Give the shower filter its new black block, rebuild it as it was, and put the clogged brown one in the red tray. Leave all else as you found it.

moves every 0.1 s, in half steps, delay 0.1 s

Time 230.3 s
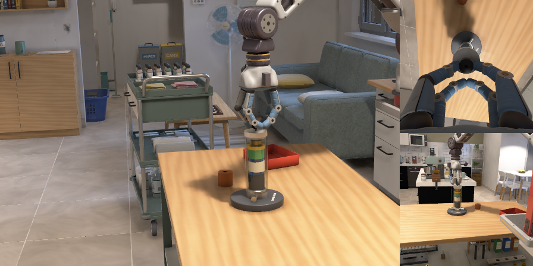C513 R534585642500600500593500537020t519482646i518518646m482506642r482494642e601479692

R498504499500512500500
R496502500500528500500
R489502499500566500500
R484502500500602500500
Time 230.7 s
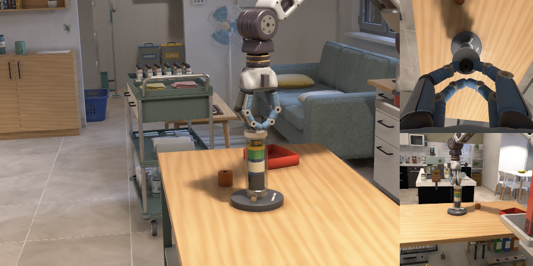C513 R533585642500600500597500524020t519482646i518518646m482506642r482494642e601479691

R482502503500622500500
R483502506500628500500
R483502509500628500500
R486502513499628502500
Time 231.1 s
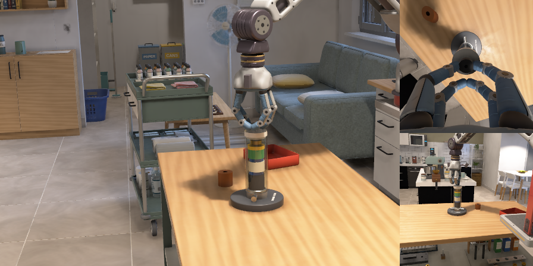C513 R530585643500600500583500444020t519482646i518518646m482506642r482494642e599481692

R491502516499628502500
R495502518500628500500
R498502520498628499500
R501502519500628500500
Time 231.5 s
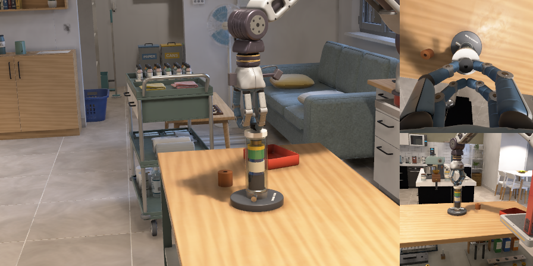C513 R528585646500600500510500401020t519482646i518518646m482506642r482494642e598481694

R506502517500628500500
R510502515500628500500
R514502512499628502500
R516502509499628502500
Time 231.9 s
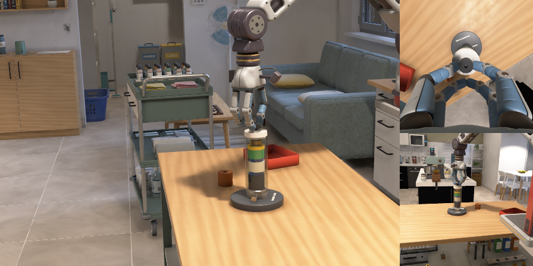C513 R529585650500600500430500429020t519482646i518518646m482506642r482494642e599478696

R518502505500628500500
R520502502500628500500
R520502497500628500500
R518502492500628500500
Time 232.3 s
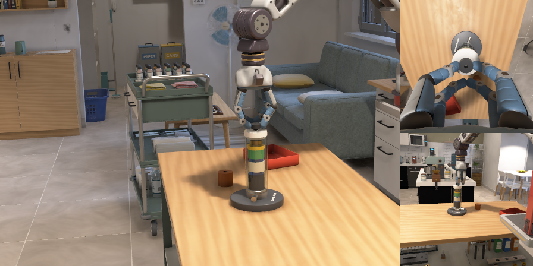C513 R533585651500600500400500509020t519482646i518518646m482506642r482494642e601475696

R516502488500628500500
R515502486502628501500
R511502481502626501500
R506502481500626500500
